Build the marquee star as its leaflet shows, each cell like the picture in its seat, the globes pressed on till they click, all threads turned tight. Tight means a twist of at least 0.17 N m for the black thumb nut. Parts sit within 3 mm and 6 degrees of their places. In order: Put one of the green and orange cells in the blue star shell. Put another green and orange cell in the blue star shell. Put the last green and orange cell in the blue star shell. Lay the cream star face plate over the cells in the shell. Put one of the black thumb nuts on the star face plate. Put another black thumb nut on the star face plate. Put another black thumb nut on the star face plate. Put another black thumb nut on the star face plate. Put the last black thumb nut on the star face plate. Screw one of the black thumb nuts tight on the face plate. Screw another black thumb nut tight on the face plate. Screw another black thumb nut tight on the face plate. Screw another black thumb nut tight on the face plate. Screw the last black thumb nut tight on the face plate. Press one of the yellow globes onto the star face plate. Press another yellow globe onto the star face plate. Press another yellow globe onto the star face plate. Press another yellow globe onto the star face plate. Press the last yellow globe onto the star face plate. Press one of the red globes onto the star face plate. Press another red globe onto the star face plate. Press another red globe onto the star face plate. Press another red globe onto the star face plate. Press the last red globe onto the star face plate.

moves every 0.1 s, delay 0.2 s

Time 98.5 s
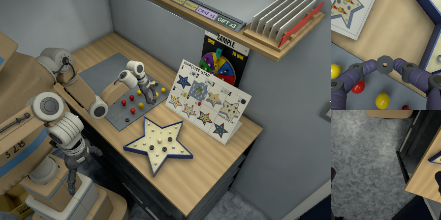C550 R439688341500600500541500591126t500426646i500574647e396616308 L486761472537593497489501401018t500517646i500482646e415730440

L494505431499478499500
L493510433499480499500
L493517438498483500500
L493522449498487500500
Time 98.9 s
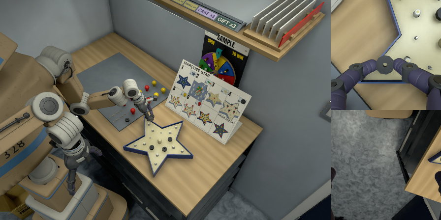C550 R439688341500600500541500591126t500426646i500574647e397616308 L484764445537592509520501402018t500517646i500482646e401731458

L495522467499491500500
L497518484
L498511495499498500500
Lt500492497i500514495
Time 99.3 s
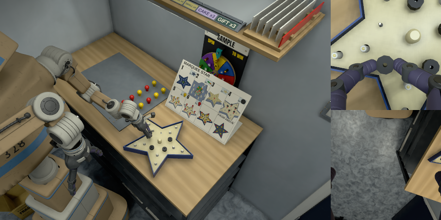C550 R439689341500600500541500591126t500426646i500574647e397616308 L483772434536593512530501405018t500517646i500482646e408728466

Lt500496499i500509497
hold
Lt500495498
L500499499
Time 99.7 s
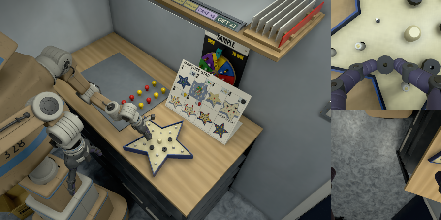C550 R439688341500600500541500591126t500426646i500574647e397616308 L482773434536593511531500405020t500518646i500482646e407728465

L500501499
L500502499
L499503500
L499504500
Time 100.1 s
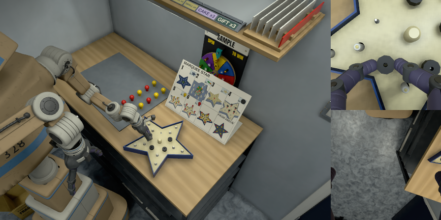C550 R439688341500600500541500591126t500426646i500574647e397616308 L483774434536593512531500405020t500518646i500482646e407728464

L498505499
L498504499
L499503499
hold
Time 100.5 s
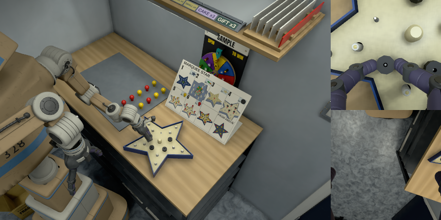C550 R439688341500600500541500591126t500426646i500574647e397616308 L483777434536593512531500405020t500518646i500482646e406729464

hold
Lt500494498i500510496
Li500509497
Lt500496499i500507498
Lt500499500i500502500
Lt500501500i500499500
Lt500503500i500497500
Lt500504500i500497500
hold
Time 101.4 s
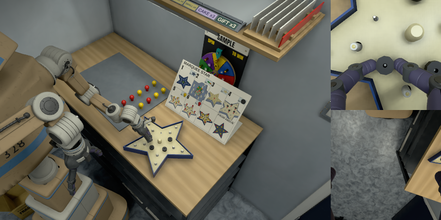C550 R439688341500600500541500591126t500426646i500574647e397616308 L483777433536593512531500405022t500518646i500480647e406729463

hold
Lt500501500
L498497500t500501500
L498490500
L498484500
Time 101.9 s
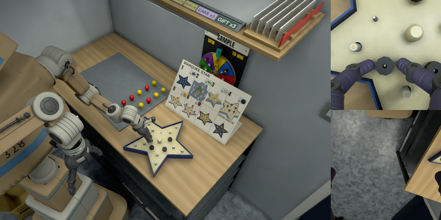C550 R439688341500600500541500591126t500426646i500574647e397616308 L483777433536593512531500405028t500522646i500478647e406729463

L499487499e500500499
L499494499e495502494
Le494503491
Le495503491
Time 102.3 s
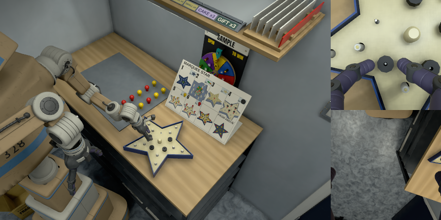C550 R439688341500600500541500591126t500426646i500574647e397616308 L483773434536593512531500405029t500523646i500478647e406729464

Le497503490
Le498503489
Le500503488
L499497501t500502500i500499500e501503488
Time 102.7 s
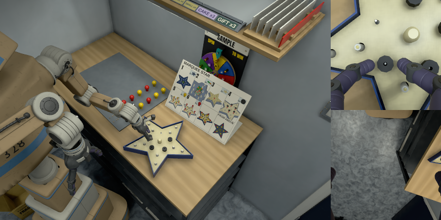C550 R439688341500600500541500591126t500426646i500574647e397616308 L483773434536593512531500405029t500523646i500478647e404730460

L498493506500502499500e497503489
L497489514501504498500t500501500
L494491529501507496500i500499500
L489495542502512492500
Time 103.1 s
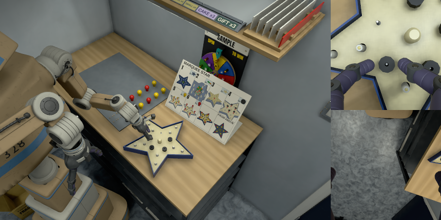C550 R439688341500600500541500591126t500426646i500574647e397616308 L483772435537592511529500404031t500524646i500477647e402731457

L481497551502517488500e453500488
L471497554503521486500e453497488
L456500546502522486500
L445501538500524485500
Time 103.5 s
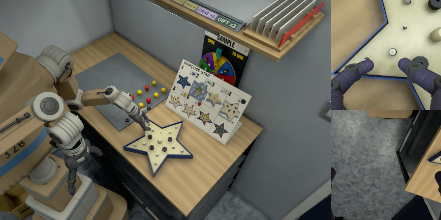C550 R439688341500600500541500591126t500426646i500574647e397616308 L476770455552585503507499400032t500524646i500476647e384731452

L442502524499521487500
L446502513498517489500
L459503504499511492500
L473504501499507495500
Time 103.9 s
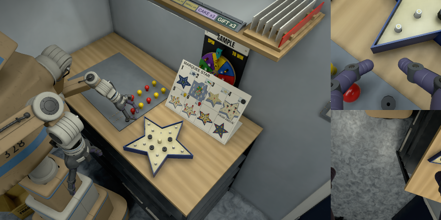C550 R439688342500600500541500591126t500426646i500574647e397616308 L457771466563576487480500402032t500524646i500476647e358720458

L486503500499503497500
hold
hold
hold
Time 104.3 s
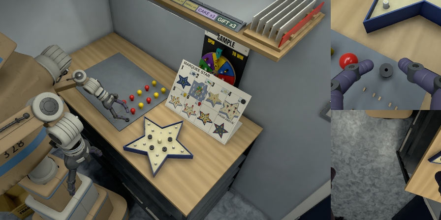C550 R439689341500600500541500591126t500426646i500574647e397616308 L448773467567572480471500404032t500524646i500476647e352717457

hold
hold
L499499499
L499499498
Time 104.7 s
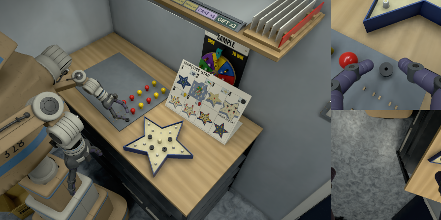C550 R439688341500600500541500591126t500426646i500574647e397616308 L448773467567572480472500404032t500524646i500476647e352717457

hold
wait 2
Le499498505
L499499500e492488520
Le488479534
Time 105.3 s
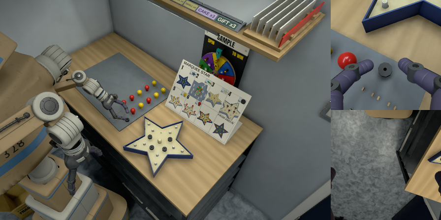C550 R439688341500600500541500591126t500426646i500574647e397616308 L448773466567572480472500404032t500524646i500476647e352716457

Le489474541
Le494473542
R498499499 Le499472543
Le505472543
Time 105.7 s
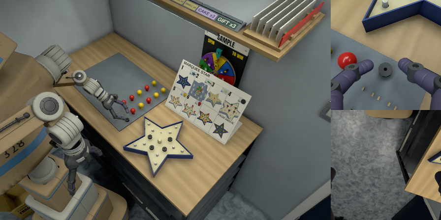C550 R439688341500600500541500591126t500426646i500574647e397616308 L448773466567572480472500404032t500524646i500476647e348707472

Le511472543
L498497499e514474538
L498492499500497500500e507484520
L499488499500492500500e496495500
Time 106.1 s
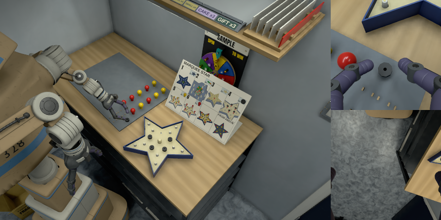C550 R439689341500600500541500591126t500426646i500574647e397616308 L448773466567572480471500404032t500524646i500476647e352696489

L500490498500485499500
L501495497501479499500
L501499496501472499500
L502501497500465499500
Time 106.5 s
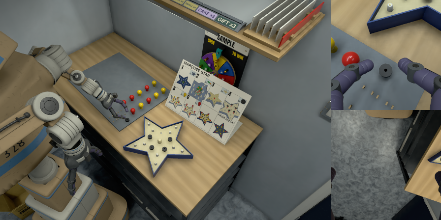C550 R439689341500600500541500591126t500426646i500574647e397616308 L448770466569572490486500401032t500524646i500476647e348698483

L500503496500466500500e497537413
L498503496500479501500
hold
hold
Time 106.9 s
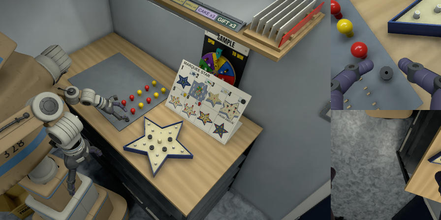C550 R439689341500600500541500591126t500426646i500574647e397616308 L449771465567572520529500404032t500524646i500476647e345711454

hold
hold
hold
L500499499500501500500
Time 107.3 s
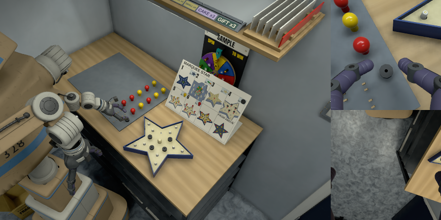C550 R439688341500600500541500591126t500426646i500574647e397616308 L448772466566572522532500405032t500524646i500476647e345711453

L500504501499507501500
L499511502499513503500
L499519503499513504500
L499523502499509503500
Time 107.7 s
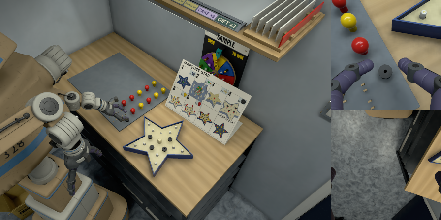C550 R439689341500600500541500591126t500426646i500574647e397616308 L449774466566573516523500403032t500524646i500476647e346710461

L499521500
L498515498t500495500i500506500
L498508498
L499502499t500495500i500506500
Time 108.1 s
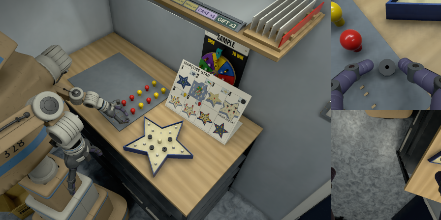C550 R439689341500600500541500591126t500426646i500574647e397616308 L449783466565575510516500401030t500523646i500477647e349710467

Lt500495500i500506500
Lt500495500i500506500
Lt500497499i500505498
Lt500493497i500512495
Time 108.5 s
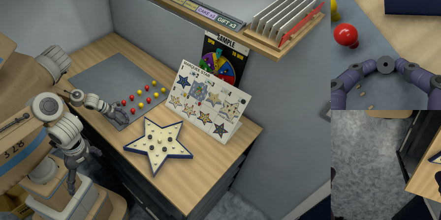C550 R439689341500600500541500591126t500426646i500574647e397616308 L449783466565575510516500401020t500518647i500482647e349711467

L499499499t500488495i500519492
L499491500t500487495i500520492
L502482501500499500500t500488496i500517494
L515473503500497500500t500492497i500510496
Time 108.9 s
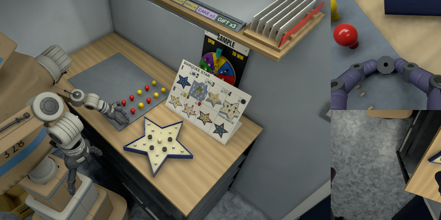C550 R439689341500600500541500591126t500426646i500574647e397616308 L449783466565575510516500401018t500518646i500483646e349710467

L530470505500494500500t500494498i500508498
L547473504500491500500i500509497
L558480500500489500500e554540484
L560487491501487500500e567543467
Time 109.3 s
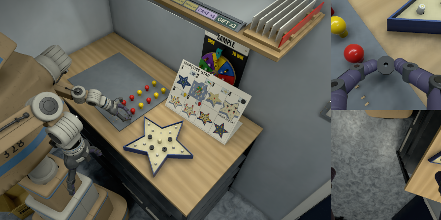C550 R439688341500600500541500591126t500426646i500574647e397616308 L457773468564575514521500402019t500518646i500483647e357716468

L558492478500487500500t500493497i500511496e578538457
L552498464500487500500t500492497i500513495e584528451
L545501456501487500500t500490496i500515494
L535503453501489501500t500489496i500516494
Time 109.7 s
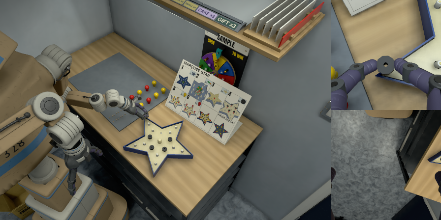C550 R439689341500600500541500591126t500426646i500574647e397616308 L482769462561575524538499407019t500518646i500483647e386731452

L524504457501491501500t500488495i500518493e544496448
L514507468t500489496i500516494e522494458
L506508480501497500500t500491497i500514495
L501505491t500494498i500509497
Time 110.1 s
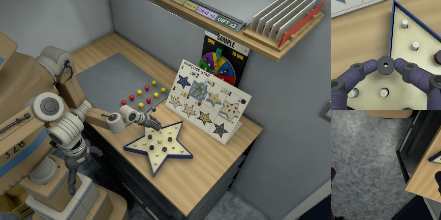C550 R439689341500600500541500591126t500426646i500574647e397616308 L496772443557575533551500414018t500517646i500483646e405731432

L500501497
hold
L499499500
hold
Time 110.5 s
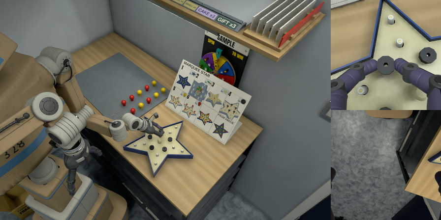C550 R439688341500600500541500591126t500426646i500574647e397616308 L497773441556575534552500415019t500518646i500483647e405730429

hold
L498498500
L498498501
hold
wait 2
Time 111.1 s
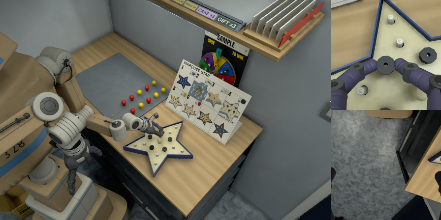C550 R439689341500600500541500591126t500426646i500574647e397616308 L497774442556575534552500415019t500518646i500483647e405730430

L498499499
L498501499
L498503498
L499504499
L499504500
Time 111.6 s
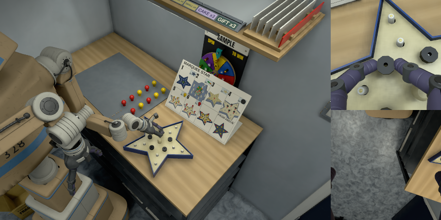C550 R439689341500600500541500591126t500426646i500574647e397616308 L497775441556575534552500414019t500518646i500483647e405731430

L499504500
L498503500
L498502500
L499501499
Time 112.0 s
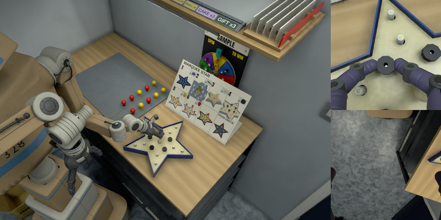C550 R439689341500600500541500591126t500426646i500574647e397616308 L497777441556575534552500415019t500518646i500483647e404731430

hold
L499498500
hold
Lt500495498i500507498
Lt500498499i500502499
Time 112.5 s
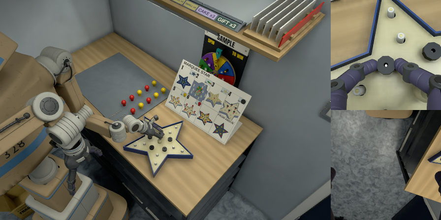C550 R439689341500600500541500591126t500426646i500574647e397616308 L497778441556575534552500414021t500519646i500482647e404731430

Lt500501500i500499500
Lt500503500i500497500
Lt500504500i500496500
hold
Li500497500
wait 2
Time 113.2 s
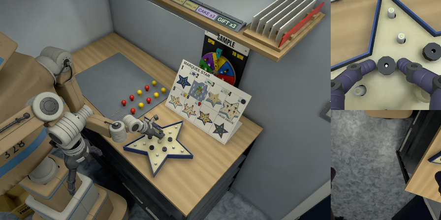C550 R439689341500600500541500591126t500426646i500574647e397616308 L497778441556575534552500415029t500523646i500478647e404731430

L499498499e507502517
Le513502534
Le518500541
Le521497540
Le523494538
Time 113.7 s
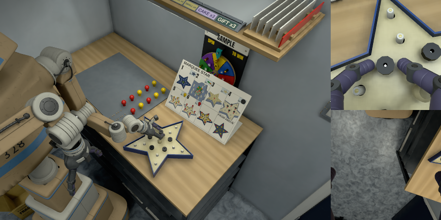C550 R439688341500600500541500591126t500426646i500574647e397616308 L497777441557575534552500414029t500523646i500477647e408731441

Le524491535
Le524488533
Le524487531
L498498499e522486528
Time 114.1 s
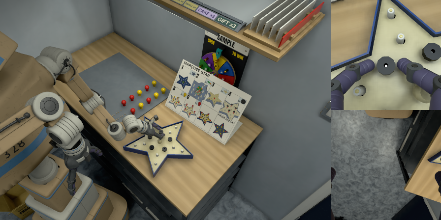C550 R439689341500600500541500591126t500426646i500574647e397616308 L497778441557575535552500415029t500523646i500477647e418728455

Le520485526
Le516486523
L498496499498499502500e511489516
L498492498496495504500e507495505
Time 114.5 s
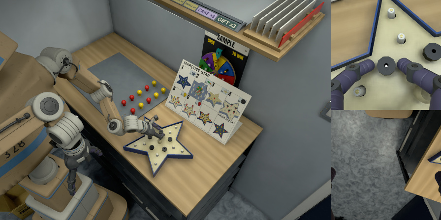C550 R439689341500600500541500591126t500426646i500574647e397616308 L497778442556575535552500415029t500523646i500477647e427721466

L500489499492487509500
L502490499486477516500
L502494500482471519500
L501496500480471517500
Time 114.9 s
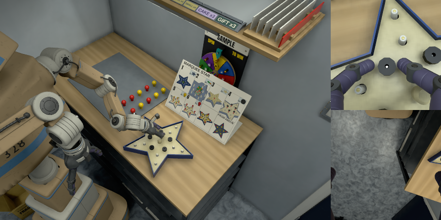C550 R439688341500600500541500591126t500426646i500574647e397616308 L497775442545582535563499422029t500523646i500477647e429721463

L501496501480472514500
L501497503479473512500
L500498503479475509500
L499500502483480506500
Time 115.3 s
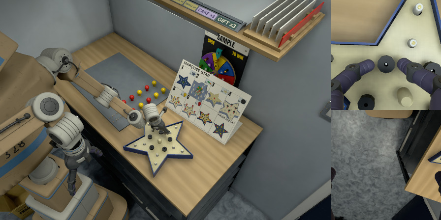C550 R439689341500600500541500591126t500426646i500574647e397616308 L498775442511597520589500454029t500523646i500477647e433721450

L499500501489486503500
L499499500495493501500
hold
L499497500
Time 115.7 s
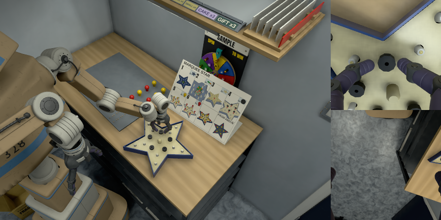C550 R439688341500600500541500591126t500426646i500574647e396616308 L497776442500600500597500477029t500523646i500477647e436720445

hold
hold
L499501499
L499503499t500495500i500505500
L499503499
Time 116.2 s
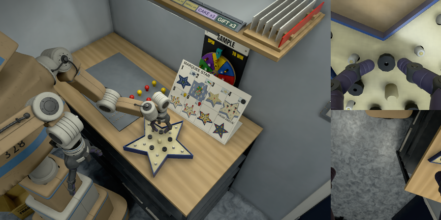C550 R439688341500600500541500591126t500426646i500574647e396616308 L498776442500600500598500478029t500523646i500477647e436720445

Lt500495500i500505500
L498500499t500495500i500505500
L498500499500504500500t500498499i500504499
L498500499500525500500t500494497i500510496
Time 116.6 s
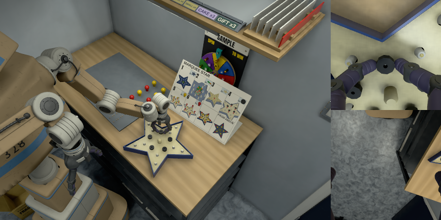C550 R439688341500600500541500591126t500426646i500574647e396616308 L498777442500600500598500478021t500519646i500481647e436720443

L498500500500547500500t500490496i500516494
L498499500500560500500t500489496i500516493
L498499500500562500500i500516494
L499499500500564500500
